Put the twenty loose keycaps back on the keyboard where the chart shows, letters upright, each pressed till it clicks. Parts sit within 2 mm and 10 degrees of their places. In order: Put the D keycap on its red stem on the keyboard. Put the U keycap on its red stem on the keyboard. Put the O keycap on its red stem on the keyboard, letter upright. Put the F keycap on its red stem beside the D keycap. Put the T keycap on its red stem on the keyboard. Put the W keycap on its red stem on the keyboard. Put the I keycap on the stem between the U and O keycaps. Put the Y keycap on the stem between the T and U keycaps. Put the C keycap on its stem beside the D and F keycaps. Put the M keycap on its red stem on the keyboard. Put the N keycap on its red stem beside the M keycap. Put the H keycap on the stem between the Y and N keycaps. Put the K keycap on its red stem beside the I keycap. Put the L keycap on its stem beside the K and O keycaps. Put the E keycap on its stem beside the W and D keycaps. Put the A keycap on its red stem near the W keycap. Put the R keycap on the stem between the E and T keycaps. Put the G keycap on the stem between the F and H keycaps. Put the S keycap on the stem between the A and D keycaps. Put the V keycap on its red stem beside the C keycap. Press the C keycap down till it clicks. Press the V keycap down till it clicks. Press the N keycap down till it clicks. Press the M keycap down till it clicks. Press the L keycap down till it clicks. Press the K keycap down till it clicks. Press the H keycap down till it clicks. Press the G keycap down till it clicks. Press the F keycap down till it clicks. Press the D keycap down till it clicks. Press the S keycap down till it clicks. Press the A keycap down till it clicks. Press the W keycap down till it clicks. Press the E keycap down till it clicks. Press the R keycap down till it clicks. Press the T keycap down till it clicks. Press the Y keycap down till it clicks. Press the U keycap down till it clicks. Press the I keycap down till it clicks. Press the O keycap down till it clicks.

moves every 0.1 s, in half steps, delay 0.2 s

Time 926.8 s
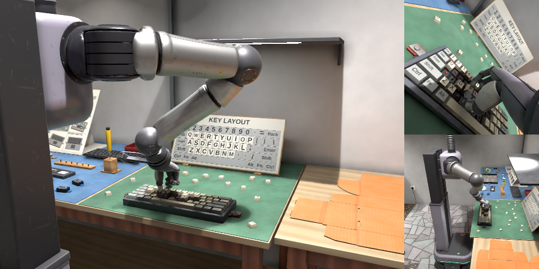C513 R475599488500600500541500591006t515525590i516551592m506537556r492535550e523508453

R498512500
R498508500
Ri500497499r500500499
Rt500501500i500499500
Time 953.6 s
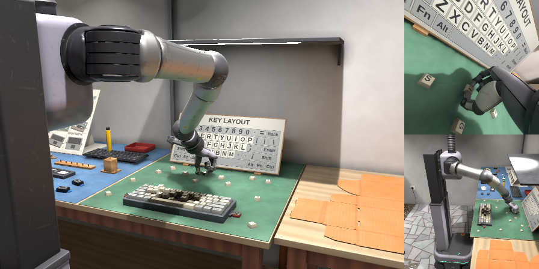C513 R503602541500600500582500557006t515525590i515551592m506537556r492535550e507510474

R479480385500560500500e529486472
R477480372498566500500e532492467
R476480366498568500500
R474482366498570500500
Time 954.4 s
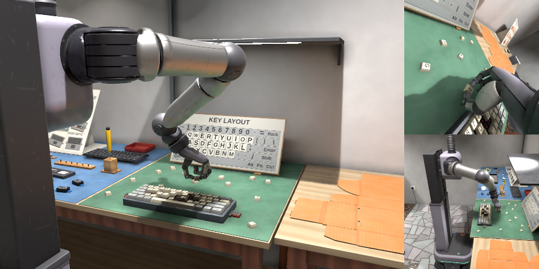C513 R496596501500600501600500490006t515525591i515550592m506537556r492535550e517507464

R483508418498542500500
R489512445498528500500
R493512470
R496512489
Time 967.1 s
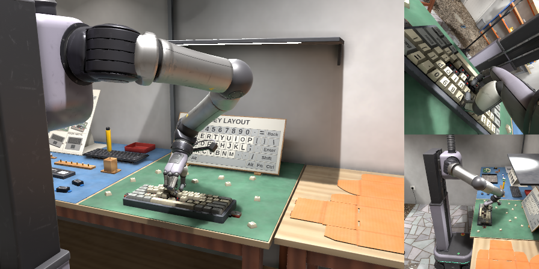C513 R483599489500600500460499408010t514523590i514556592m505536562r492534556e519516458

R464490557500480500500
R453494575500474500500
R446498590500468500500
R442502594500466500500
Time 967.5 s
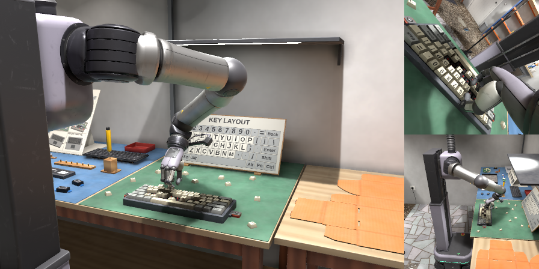C513 R480596495500600500467500406012t514522591i514557592m505536562r492534556e516516463

R444506592502466500500
R451514577502472500500
R462522560502478500500
R473524540500486498500
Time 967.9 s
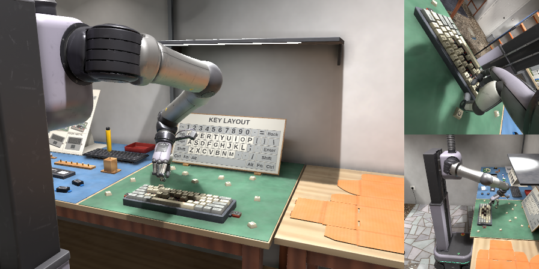C513 R471597511500600499485499401012t514522591i514557592m505536562r492534556e503518476

R487520520
R495514507502496498500
hold
hold
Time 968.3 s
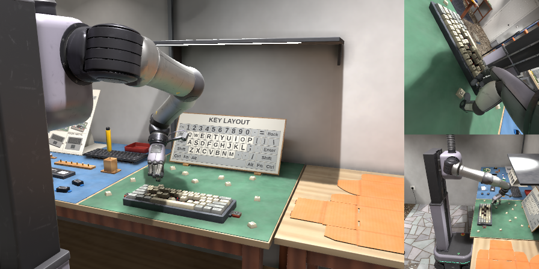C513 R467600517500600499493499400012t514522591i514557592m505536562r492534556e491522483

R498502500500500500500
hold
hold
hold
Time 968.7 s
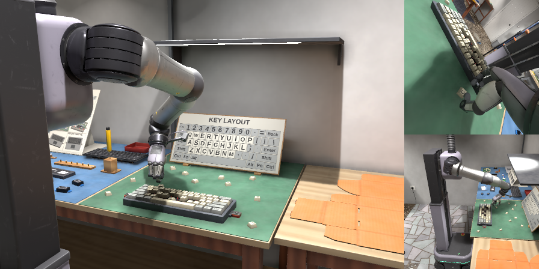C513 R467600517500600500494500400012t514522591i514557592m505536562r492534556e491522483

R498512500500498500500
R498522500
R498530500
R500530500500498500500
R500526500
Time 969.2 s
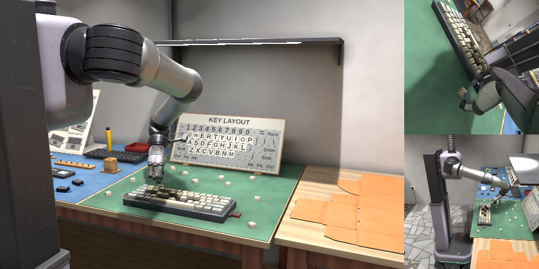C513 R467602517500600500494500400012t514522591i514557592m505536562r492534556e490523483

R498522498t500504500i500496500
Rt500505500i500495500
hold
Ri501495500
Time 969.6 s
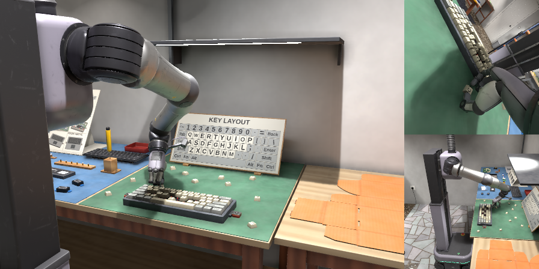C513 R467606517500600500495500400011t514522591i514556592m505536562r492534556e487526483

R500502500i501495500
Rt500498499i500499499
Rt500501498i500497498m500500498r500500498
Rt501501498i500498498m500500497
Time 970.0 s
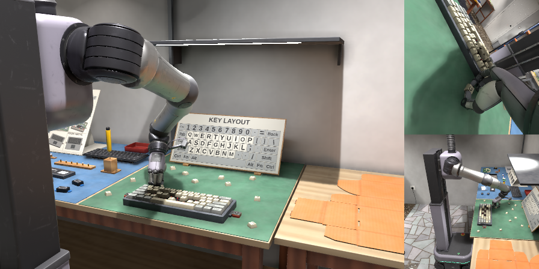C513 R467607517500600500495500400006t514526591i515552592m505536562r492534556e487526483

Rt501503499i501497499r500500497
Rm500500497
Rm500500497r500500498
Ri500497499r500500498
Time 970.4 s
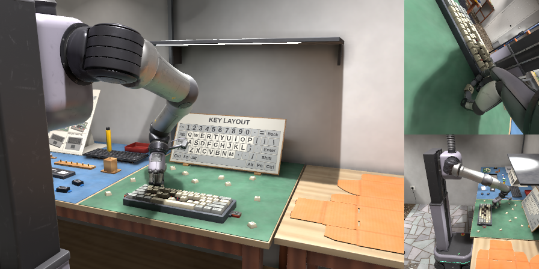C513 R467607517500600500495500400006t515525590i515551591m505536559r492534553e487526483

Rt500504499m500500498
hold
Rr500501499
R498500500
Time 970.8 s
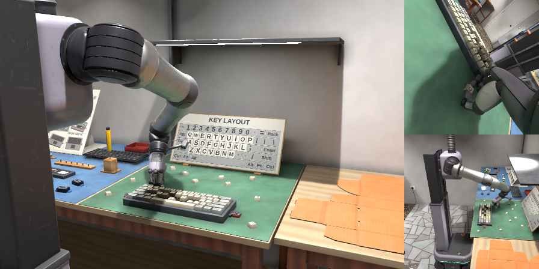C513 R467607517500600500495500400006t514525591i515551592m505537556r492534551e487526483

R498494500
R498484500
R498472500
R499462492500492500500
R502456478500478500500
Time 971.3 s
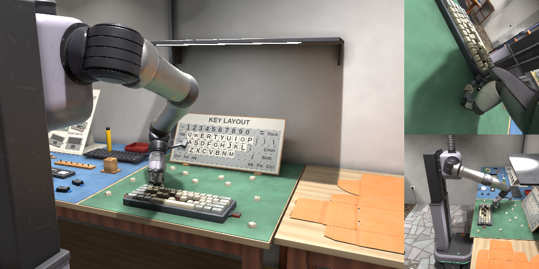C513 R467605517500600500495500400006t514525591i515551592m505536556r492535550e488524483

R505460456500456500500
R507468432500430500500
R509478410500408500500
R510488394498390500500e546458479
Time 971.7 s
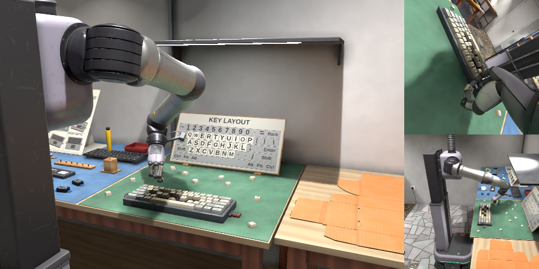C513 R467598513500600500510500401006t514525591i515551592m505536556r492535550e495518481

R511494388498382500500e542460479
R510498390498384500500e534468481
R508502404498400500500e520472489
R505506424498424500500e511482494
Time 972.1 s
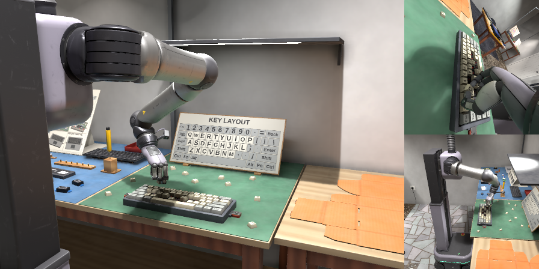C513 R470596497500600501566500425006t514525591i515551592m505536556r492535550e502511478

R502510450498450500500
R500512474
R500512490
hold
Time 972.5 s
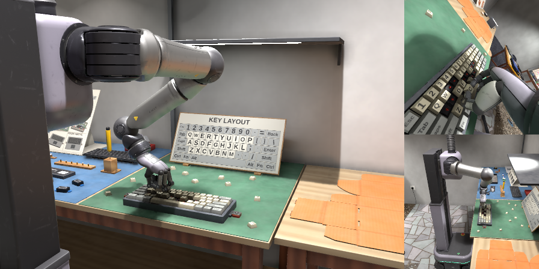C513 R471597485500600500591500459006t514525591i515551592m505536556r492535550e504509477

hold
hold
R498502500500498500500
hold
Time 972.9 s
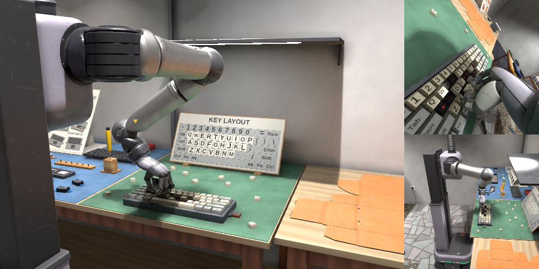C513 R471598484500600500592500461006t514525591i515551592m505536556r492535550e503510477

hold
R500500500500500500500
hold
hold
R496506497500502500500
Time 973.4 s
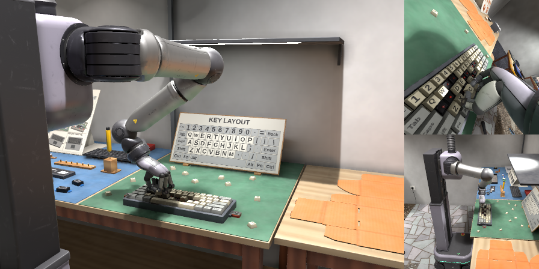C513 R471598484500600500593500462006t514525591i515551592m505536556r492535550e503509477

R496510497
R496512497500502500500
R498512500
hold
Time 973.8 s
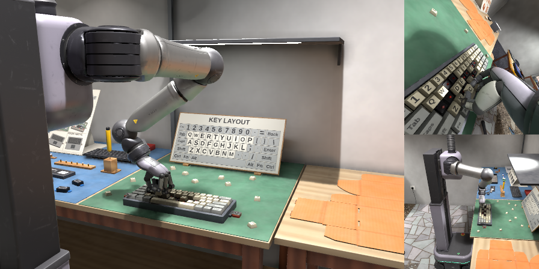C513 R471599484500600500592500461006t514525591i515551592m505536556r492535550e503510477

Rt500502499
Rt500501500i500499500
Rt500499500i500501500
Rt500498500i500503500
